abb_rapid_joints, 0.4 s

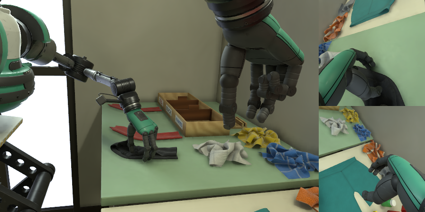R joints -4 103 23 101 112 -61 -12, 503 -380 278, -1 1 -100, 89 45 0, 49, tips 15 15 125, 23 79 126, 6 79 126, -10 40 66, -22 39 59. L joints 61 51 -74 120 55 -54 14, 425 50 18, -1 1 -100, -58 81 2, 52, tips 15 -11 124, 24 -78 125, 7 -78 126, -10 -40 66, -21 -39 59. Torso joints 220. Base. Camera 312 -685 377, 22 94 -26, 98 -21 4
T_ROB_R: MoveAbsJ [-3.7,103.2,22.7,101.0,112.4,-60.9,-12.1], vmax, fine, tool0;
T_ROB_R: g_MoveTo 49.3;
T_ROB_R: Set_thumb [15.1,14.8,124.7];
T_ROB_R: Set_index [23.3,78.9,125.5];
T_ROB_R: Set_middle [6.2,79.3,125.5];
T_ROB_R: Set_ring [-10.1,40.4,65.8];
T_ROB_R: Set_little [-21.7,38.9,59.4];
T_ROB_L: MoveAbsJ [60.7,50.9,-74.1,119.9,54.5,-53.7,14.2], vmax, fine, tool0;
T_ROB_L: g_MoveTo 52.0;
T_ROB_L: Set_thumb [15.2,-11.3,124.0];
T_ROB_L: Set_index [23.7,-78.1,125.3];
T_ROB_L: Set_middle [6.6,-78.5,125.5];
T_ROB_L: Set_ring [-10.1,-40.0,65.9];
T_ROB_L: Set_little [-21.1,-39.3,59.3];
Set_torso [219.7];
Set_base [0.0,0.0,0.0];

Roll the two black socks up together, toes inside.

T_ROB_R: Set_thumb [15.3,14.5,124.7];
T_ROB_R: Set_middle [6.2,78.9,125.5];
T_ROB_R: Set_ring [-10.2,40.5,65.5];
T_ROB_R: Set_little [-21.3,38.3,58.7];
T_ROB_L: MoveAbsJ [60.3,52.0,-74.1,120.5,54.6,-53.2,14.0], vmax, fine, tool0;
T_ROB_L: g_MoveTo 64.0;
T_ROB_L: Set_thumb [15.1,-3.9,124.0];
T_ROB_L: Set_index [23.8,-84.3,125.3];
T_ROB_L: Set_middle [6.6,-84.5,125.6];
T_ROB_L: Set_ring [-10.1,-39.9,65.9];
T_ROB_L: Set_little [-21.6,-39.2,59.6];
Set_base [0.2,0.0,0.0];
